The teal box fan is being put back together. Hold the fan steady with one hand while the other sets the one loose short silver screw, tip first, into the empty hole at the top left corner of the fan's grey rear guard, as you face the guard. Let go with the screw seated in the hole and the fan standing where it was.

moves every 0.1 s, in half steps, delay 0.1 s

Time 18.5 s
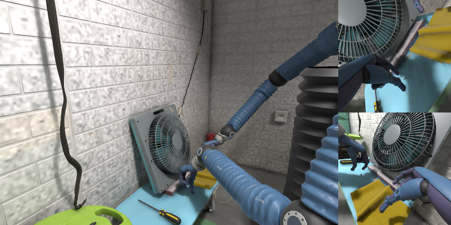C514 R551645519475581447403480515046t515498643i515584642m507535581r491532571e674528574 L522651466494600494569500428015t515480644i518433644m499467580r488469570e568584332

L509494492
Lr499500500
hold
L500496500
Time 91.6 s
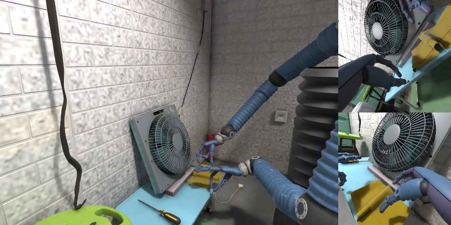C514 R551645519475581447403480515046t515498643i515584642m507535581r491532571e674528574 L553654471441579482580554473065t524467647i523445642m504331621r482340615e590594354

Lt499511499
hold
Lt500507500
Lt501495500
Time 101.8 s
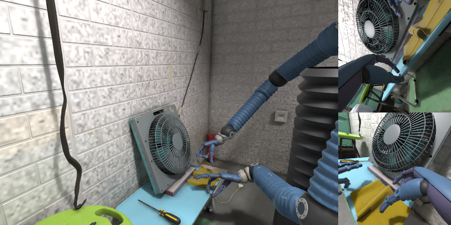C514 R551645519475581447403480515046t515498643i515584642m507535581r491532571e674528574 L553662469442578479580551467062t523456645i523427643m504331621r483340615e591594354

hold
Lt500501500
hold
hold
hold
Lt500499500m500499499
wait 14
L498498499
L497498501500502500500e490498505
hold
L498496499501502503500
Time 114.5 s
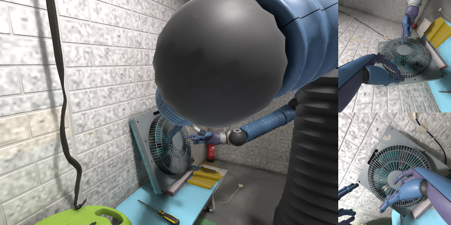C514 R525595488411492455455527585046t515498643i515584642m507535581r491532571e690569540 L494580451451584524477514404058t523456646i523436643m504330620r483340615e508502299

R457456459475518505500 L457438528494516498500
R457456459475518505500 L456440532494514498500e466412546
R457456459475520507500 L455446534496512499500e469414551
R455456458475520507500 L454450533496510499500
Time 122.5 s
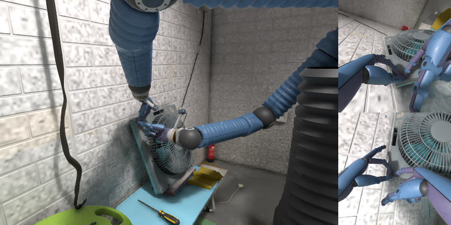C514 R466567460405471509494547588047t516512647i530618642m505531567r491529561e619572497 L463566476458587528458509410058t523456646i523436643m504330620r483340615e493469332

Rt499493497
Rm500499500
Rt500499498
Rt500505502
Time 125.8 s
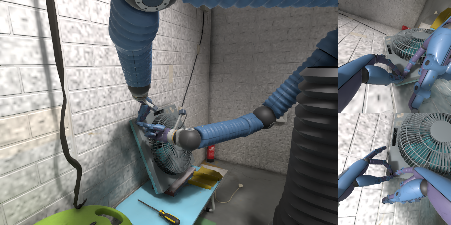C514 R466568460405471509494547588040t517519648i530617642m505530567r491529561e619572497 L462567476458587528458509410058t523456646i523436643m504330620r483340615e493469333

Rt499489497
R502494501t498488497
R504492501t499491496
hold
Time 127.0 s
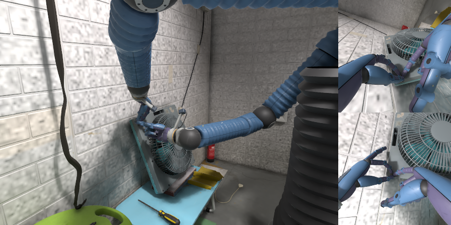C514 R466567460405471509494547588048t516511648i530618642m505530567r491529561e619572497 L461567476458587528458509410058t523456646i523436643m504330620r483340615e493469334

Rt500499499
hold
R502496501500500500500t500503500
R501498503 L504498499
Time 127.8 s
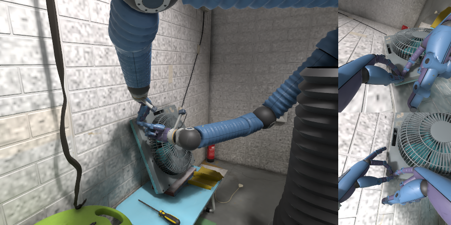C514 R466568461405471509494547588040t517518648i530616642m505530567r491529561e619572497 L461568476458587528458509410058t523456646i523436643m504330620r483340615e493469333

Rt499493499
Rt498488497 L504496501
Rt498489497
Rt499492496
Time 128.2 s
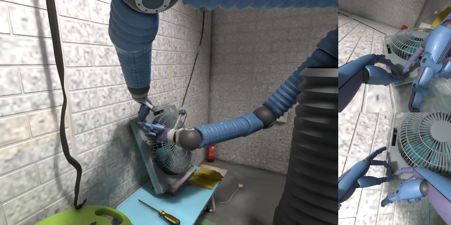C514 R466568461405471509494547588049t516509646i531616642m505530567r491529561e619572497 L461568476458587528458509410058t523456646i523437643m504330620r483340615e493469334

Rt499496497
hold
R500494500t500500498
Rt501505502
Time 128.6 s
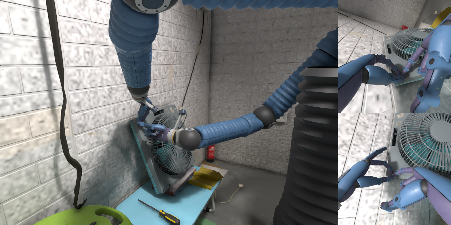C514 R466568461405471509494547588053t515505644i531616642m505530567r491529561e619572497 L462568476458587528458509410058t523456646i523437643m504330620r483340615e493469334

R500494500t501505503
Rt501505502
Rt501505501
Rt501505501
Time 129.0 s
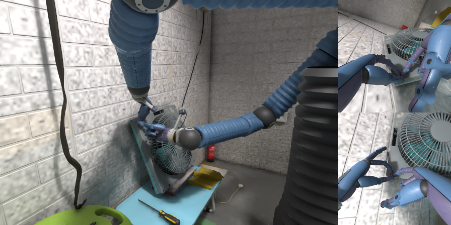C514 R466568460405471509494547588049t516510647i530617642m505530567r491529561e619572497 L462568476458587528458509410058t523457646i523437643m504330620r483340615e493469334

Rt501505500
R502496501500500500500
hold
Rt500504501
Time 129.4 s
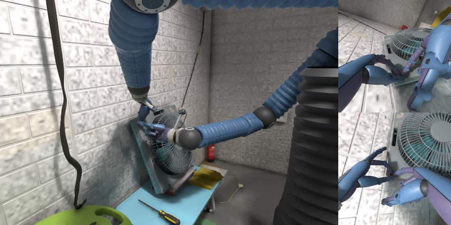C514 R466568460405471510495547588043t517515647i530617642m505530567r491529561e619572497 L462568476458587528458509410058t523457646i523437643m504330620r483340615e493469334

Rt500505501
Rt500503500
Rt499494499
Rt499489497
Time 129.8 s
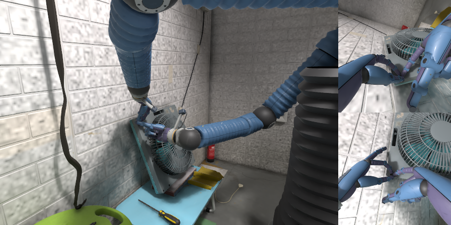C514 R466568460405471509494547588041t517518648i530617642m505530567r491529561e619572497 L462568476458587528458509410058t523457646i523437643m504330620r483340615e493469334

R500496500t499488497
Rt499491496
hold
hold
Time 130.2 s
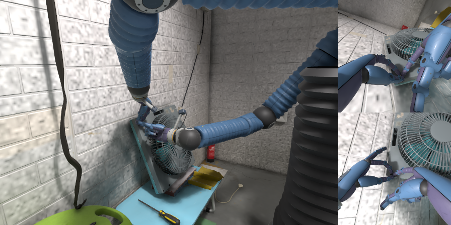C514 R466568460405471510495547588055t515504644i530618642m505530567r491529561e619572497 L461568476458587528458509410058t523457646i523437643m504330620r483340615e493469334

Rt500500498 Li500499500
Rt500505502
Rt500505503
Rt500505502 Li500499500
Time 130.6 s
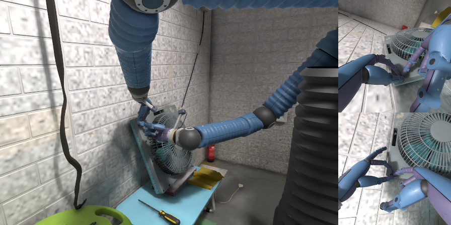C514 R466568460405471510495547588052t515506647i530618642m505530567r491529561e619572497 L461568476458587528458509410058t523456646i523436643m504330620r483340615e493469334

Rt501505501
Rt501505501
Rt501504500 Li500499500
Rt500499499
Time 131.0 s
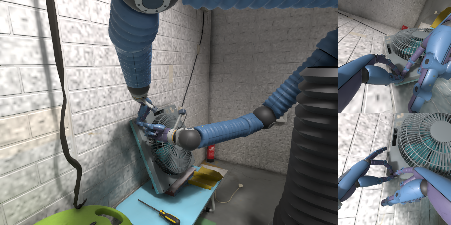C514 R466568460405471510495547588046t516513648i530618642m505530567r491529561e619572497 L461568476458587528458509410058t523456646i523435643m504330620r483340615e493469334

Li500499500
Rt500504500 Li500499500
Rt500505501
hold
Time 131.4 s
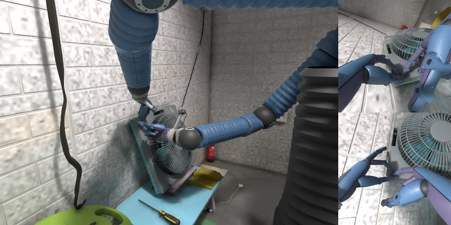C514 R466568460405471510495547588044t516514647i530618642m505530567r491529561e619572497 L461568476458587528458509410059t523456646i523434642m504330620r483340615e493469334

Rt501503500
Rt500498499
Rt500498499
Rt499496499
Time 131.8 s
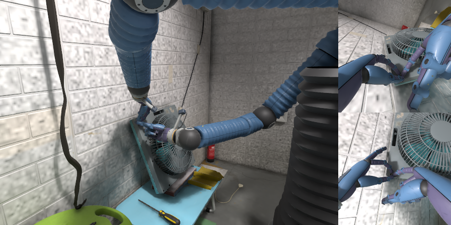C514 R466568460405471510495547588044t516515648i530618642m505530567r491529561e619572497 L461568476458587528458509410059t523456646i523434642m504330620r483340615e493469334

Rt499490496
Rt499489496
hold
hold
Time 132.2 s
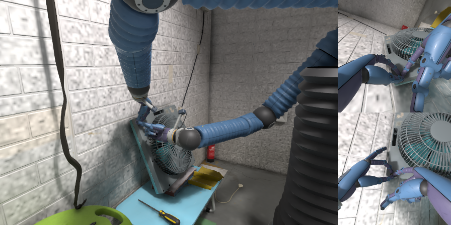C514 R466568460405471510495547588055t516504644i530618642m505530567r491529561e619572497 L461568476458587528458509410059t523456646i523434642m504330620r483340615e493469334

Rt500500498
Rt500505502
Rt500505503
Rt500505502
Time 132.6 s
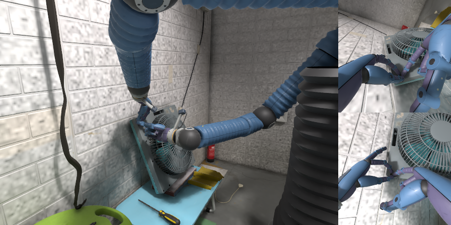C514 R466568460405471510495547588053t515506647i530618642m505530567r491529561e619572497 L461568476458587528458509410059t523456646i523434642m504330620r483340615e493469334

Rt500505500
Rt501505500
Rt501505500
Rt501505501
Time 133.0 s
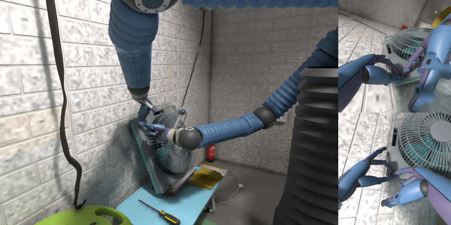C514 R466568460405471510495547588046t516513647i530618642m505530567r491529561e619572497 L461568476458587528458509410059t523456646i523434642m504330620r483340615e493469334

Rt501505501 L506494500
Rt500502500 L507494498
Rt499494499 L507494498i500499500
Rt499490497 L506494500
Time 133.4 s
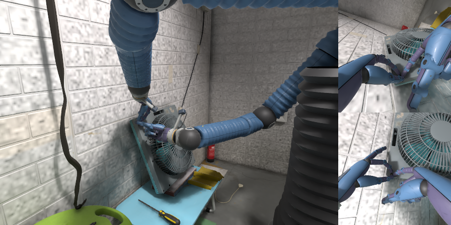C514 R466568460405471510495547588043t517516648i530618642m505530567r491529561e619572497 L462568476458587528458509410059t523456646i523434642m504330620r483340615e493469333

Rt499490497 L508494501
Rt499493497
Rt499496498
Rt500500498
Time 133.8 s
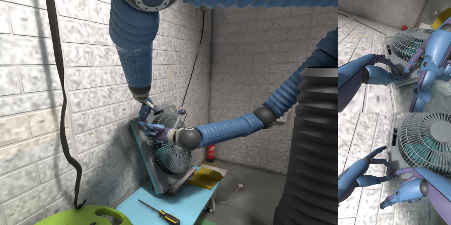C514 R466568460405471510495547588053t516506647i530618642m505530567r491529561e619572497 L463567476458587528458509410059t523456646i523433642m504330620r483340615e493469333

Rt500505502
Rt500505503 Li500499500
Rt500505502
Rt501505500
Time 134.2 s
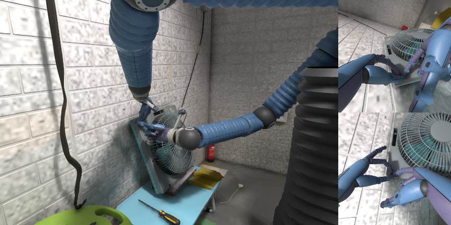C514 R466568460405471510495547588050t515509648i530618642m505530567r491529561e619572497 L463567476458587528458509410060t523456646i523433643m504330620r483340615e493469333

Rt501503499 L502492501
L501490503
Rt501505500 L499490502
Rt500505501 L497492503
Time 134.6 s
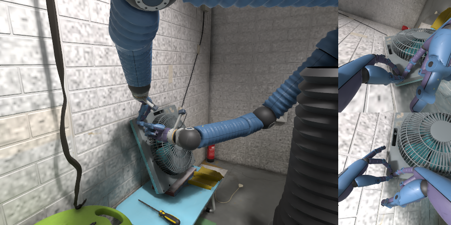C514 R466568460405471510495547588046t516513647i530618642m505530567r491529561e619572497 L462567476458587528458509410060t523456646i523432643m504330620r483340615e493469333

Rt500505501 L497492503
Rt500504501 L499494504
Rt500501500 L501496503
Rt500497500 L501498503
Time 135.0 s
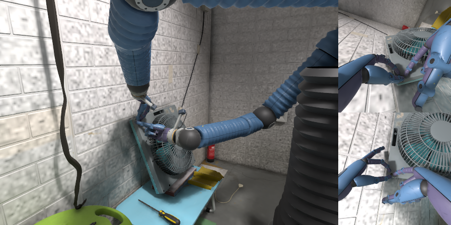C514 R466568460405471510495547588040t517519648i530618642m505530567r491529561e619572497 L461566477458587528458509410060t523456646i523432643m504330620r483340615e493469333

Rt499491498
Rt499488497
Rt499490497
Rt499494497
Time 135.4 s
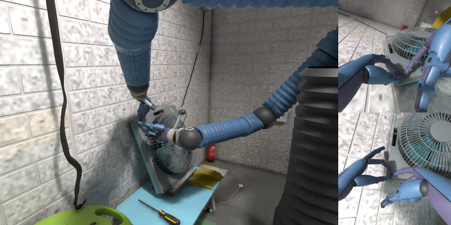C514 R466568460405471510495547588052t516507646i530618642m505530567r491529561e619572497 L461566477458587528458509410060t523456646i523432642m504330620r483340615e493469334

hold
Rt500501498
Rt500505502
Rt500505503
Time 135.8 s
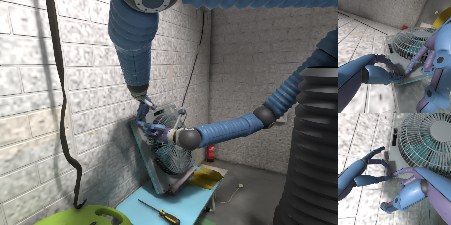C514 R466568460405471510495547588054t515505645i530618642m505530567r491529561e619572497 L461566477458587528458509410060t523456646i523432642m504330620r483340615e493469334

R502494501t501505502
Rt501505500
R502494501t501505500
R502494501
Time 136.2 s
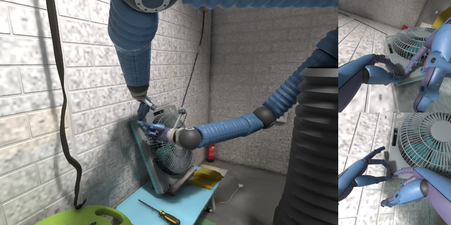C514 R466567460405471509494547588047t516512648i530618642m505530567r491529561e619572497 L461566477458587528458509410060t523456646i523432642m504330620r483340615e493469333

R500494500t501505500
hold
Rt501504501
Rt500504501
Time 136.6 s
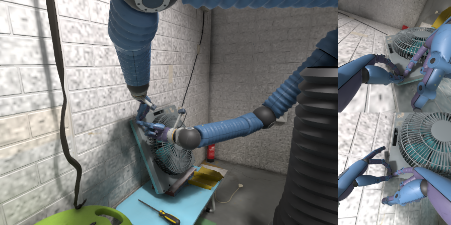C514 R466567460405471509494547588041t517518648i530618642m505530567r491529561e619572497 L461566477458587528458509410060t523456646i523432642m504330620r483340615e493469333

Rt500501500
Rt499493499
Rt498488497
Rt498488497
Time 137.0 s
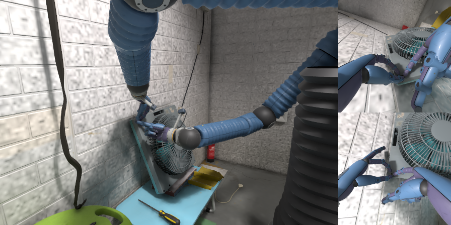C514 R466567460405471509494547588045t517514648i530618642m505530567r491529561e619572497 L461566477458587528458509410060t523456646i523432642m504330620r483340615e493469333

Rt499491496
hold
hold
R502494501t500500498
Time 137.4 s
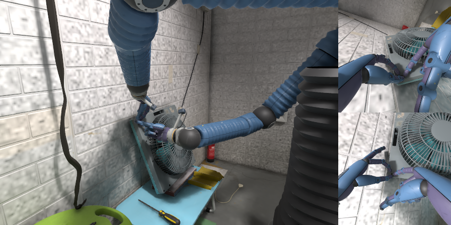C514 R466567460405471509494547588054t515505647i530618642m505530567r491529561e619572497 L461566477458587528458509410060t523456646i523432642m504330620r483340615e493469333

Rt500505502
Rt500505503
Rt500505502
R502494501t501505501
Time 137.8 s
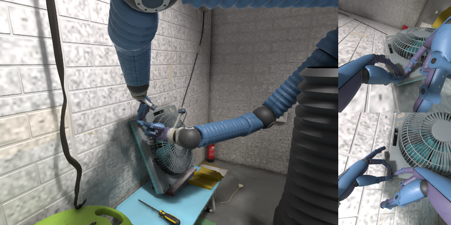C514 R466567460405471509494547588051t515508647i530618642m505530567r491529561e619572497 L461566477458587528458509410060t523456646i523432642m504330620r483340615e493469333

Rt501505500
hold
Rt500501499
Rt500504501
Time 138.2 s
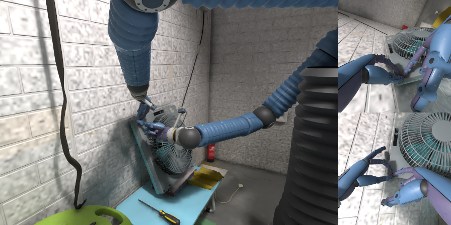C514 R466567460405471509494547588045t516514647i530618642m505530567r491529561e619572497 L461566477458587528458509410060t523456646i523432642m504330620r483340615e493469333

Rt501505501
hold
Rt499493498
R499498502t498489497
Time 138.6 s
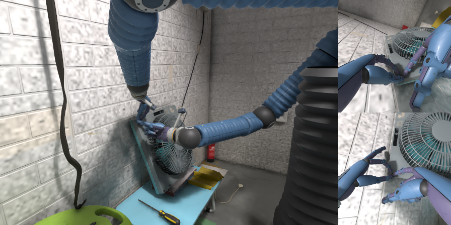C514 R466567460405471509494547588041t517518648i530618642m505530567r491529561e619572497 L461566477458587528458509410060t523456646i523432642m504330620r483340615e493469334

Rt498490497
Rt499493497
hold
Rt500500498
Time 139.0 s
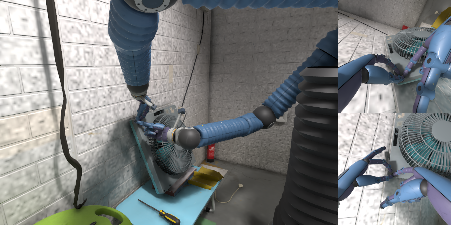C514 R466567460405471510495547588053t515506647i530618642m505530567r491529561e619572497 L461566477458587528458509410060t523456646i523432642m504330620r483340615e493469334

Rt500505502
Rt500505503
Rt501505502
Rt501505500
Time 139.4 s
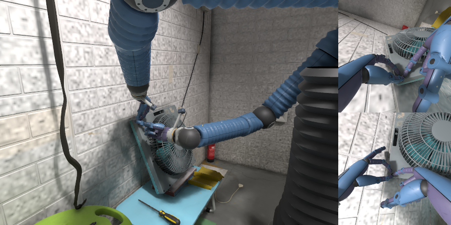C514 R466567461405471510495547588050t515509647i530618642m505530567r491529561e619572497 L461566477458587528458509410060t523456646i523432642m504330620r483340615e493469334

hold
Rt500501499
R502496501t500504500
Rt501505501
